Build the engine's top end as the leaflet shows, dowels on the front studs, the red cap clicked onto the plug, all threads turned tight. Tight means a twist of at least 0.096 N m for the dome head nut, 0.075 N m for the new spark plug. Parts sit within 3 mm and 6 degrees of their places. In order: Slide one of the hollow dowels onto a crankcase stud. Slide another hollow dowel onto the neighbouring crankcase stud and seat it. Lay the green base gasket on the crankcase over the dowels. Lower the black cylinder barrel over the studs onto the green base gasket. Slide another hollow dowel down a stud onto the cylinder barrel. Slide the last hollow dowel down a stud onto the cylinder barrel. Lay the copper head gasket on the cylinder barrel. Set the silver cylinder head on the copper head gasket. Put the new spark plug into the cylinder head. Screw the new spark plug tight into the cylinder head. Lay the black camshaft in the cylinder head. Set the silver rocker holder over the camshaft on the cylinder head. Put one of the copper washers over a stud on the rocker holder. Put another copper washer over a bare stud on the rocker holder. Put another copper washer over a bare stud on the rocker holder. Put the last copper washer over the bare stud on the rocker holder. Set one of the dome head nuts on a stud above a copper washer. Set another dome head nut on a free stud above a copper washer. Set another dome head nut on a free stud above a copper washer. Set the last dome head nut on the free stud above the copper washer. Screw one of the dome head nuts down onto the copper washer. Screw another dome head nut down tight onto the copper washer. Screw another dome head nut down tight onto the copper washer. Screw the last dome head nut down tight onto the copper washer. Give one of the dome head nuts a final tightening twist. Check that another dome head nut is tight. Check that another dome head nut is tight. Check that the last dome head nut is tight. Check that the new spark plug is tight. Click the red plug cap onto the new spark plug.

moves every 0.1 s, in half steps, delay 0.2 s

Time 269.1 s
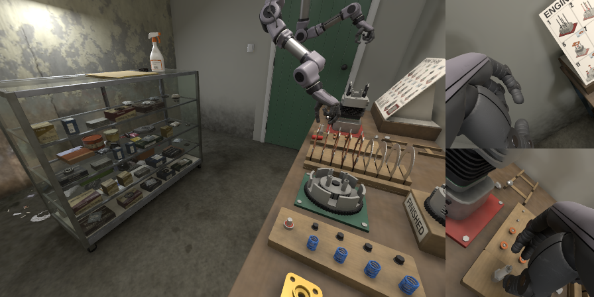C527 R612568446505600497589494455030t515525625i522569626m505569625r489540567l473538560e556467507 L730488603500600500414500551010t516471608i522436610m505456574r489460566l473462559e645472651

R500520500
R500516500
R498512501
hold
hold
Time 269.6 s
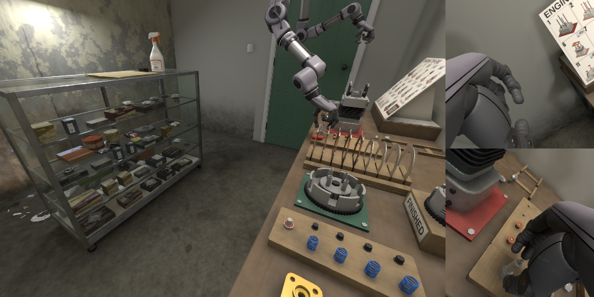C527 R612574446505600497589494455030t515525625i522569626m505569625r489540567l473538560e561467505 L730488603500600500414500551010t516471608i522436610m505456574r489460566l473462559e645472651

hold
Rt500504500i500495500m500497500
Rt500506500i499493500m500495500
Ri499493500
Rt500505500i499493499m500495500
Rt500504500i499493499m500495500
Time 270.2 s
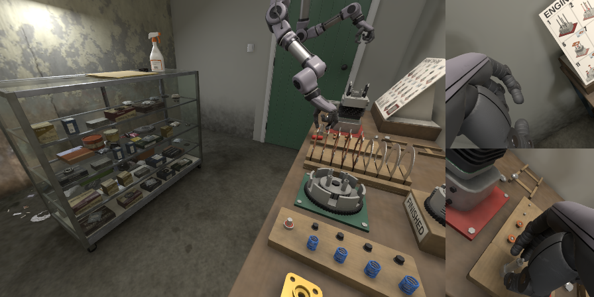C527 R612574446505600497589494455020t515529625i522563626m505565625r489540567l473538560e561467505 L730488603500600500414500551010t516471608i522436610m505456574r489460566l473462559e645472651

Rt500505500i499494500m500495500
Rt500505500i500495500m500495500
Rt500505500i500495500m500495500
Rt500501500i500499500m500495500
Rm500495500
